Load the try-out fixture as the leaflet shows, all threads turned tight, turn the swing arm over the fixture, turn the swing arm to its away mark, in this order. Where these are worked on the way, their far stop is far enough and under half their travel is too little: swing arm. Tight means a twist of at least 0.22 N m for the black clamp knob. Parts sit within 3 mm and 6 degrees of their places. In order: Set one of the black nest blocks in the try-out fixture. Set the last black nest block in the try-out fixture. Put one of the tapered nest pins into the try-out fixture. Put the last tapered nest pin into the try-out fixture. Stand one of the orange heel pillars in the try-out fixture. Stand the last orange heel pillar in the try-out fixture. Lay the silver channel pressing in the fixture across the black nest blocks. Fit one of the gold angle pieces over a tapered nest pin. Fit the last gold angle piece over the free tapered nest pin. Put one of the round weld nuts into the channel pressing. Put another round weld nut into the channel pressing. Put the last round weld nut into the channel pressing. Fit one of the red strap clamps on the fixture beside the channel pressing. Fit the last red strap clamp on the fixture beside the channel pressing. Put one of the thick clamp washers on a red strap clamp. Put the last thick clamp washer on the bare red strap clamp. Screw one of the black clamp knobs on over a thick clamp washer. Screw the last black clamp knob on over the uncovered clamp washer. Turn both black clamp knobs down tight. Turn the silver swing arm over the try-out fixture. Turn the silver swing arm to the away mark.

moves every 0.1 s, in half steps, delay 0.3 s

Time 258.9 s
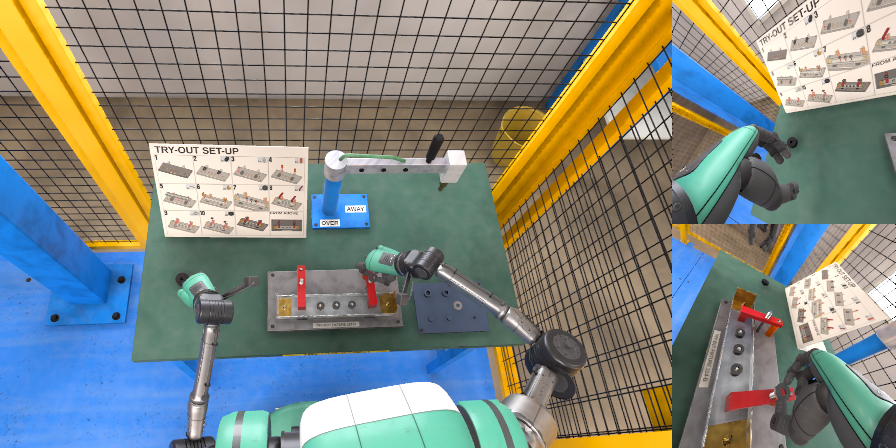C564 R551803355500600499410501543011t518529607i518565608m507544565r490542558l478541553e638747294 L446791333500600500563500422033t515477625i523429625m506429626r490460566l479461559e451787242

hold
R500506503496500505500
R502510504492500506500
R500510503493500505500
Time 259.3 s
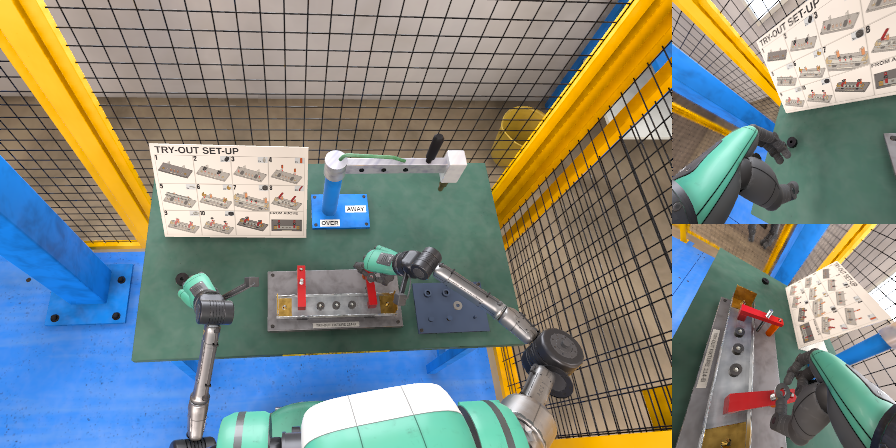C564 R550804355500600499410500543011t518529607i518565608m507544565r490542558l478541553e638747294 L447791333500600500563500422033t515477625i523429625m506429626r490460566l479461559e451787242

R500510503495500503500
R502508501
R503508500
R502506501
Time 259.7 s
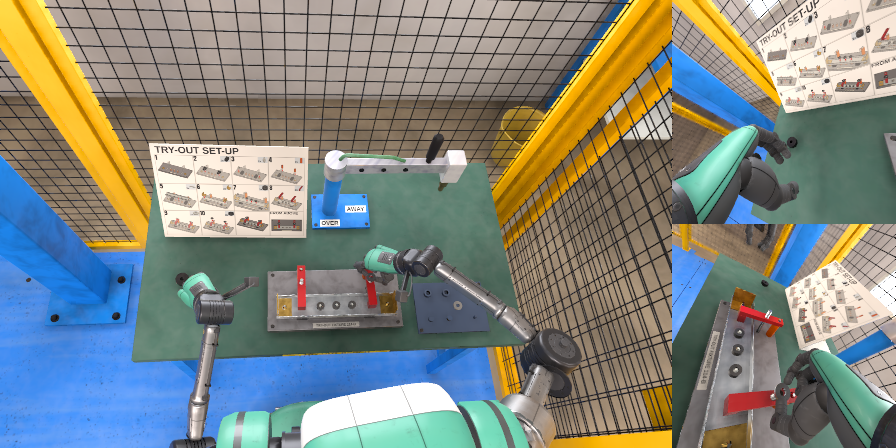C564 R550805356496600495410499543011t518529607i518565608m507544565r490542558l478541553e637748294 L447791333500600500563500422033t515477625i523429625m506429626r490460566l479461559e451787242

R500504503
R497502503
R497502500
R497502497
